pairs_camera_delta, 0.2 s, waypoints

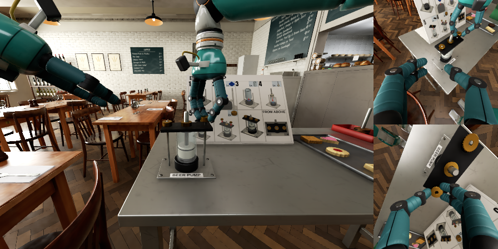R 50 -24 348, 0 96 29, -60 -24 77, 15, tips 0 -17 145, 12 16 146, -12 16 146. L -155 -52 260, 55 40 74, 73 19 -65, 33, tips 0 26 145, 12 -25 146, -12 -24 146. Base. Head 0 17. Camera 1085, 0 -95 -30

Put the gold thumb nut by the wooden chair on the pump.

R: position x=+0 y=+3 z=+1 grip=-14 thumb thumb_x=+0 thumb_y=+11 thumb_z=-4 index index_x=+0 index_y=-9 index_z=-4 middle middle_x=+0 middle_y=-9 middle_z=-4 | L: position x=+0 y=+0 z=+0 | base forward=+0 left=+0 turn_left=+0.0
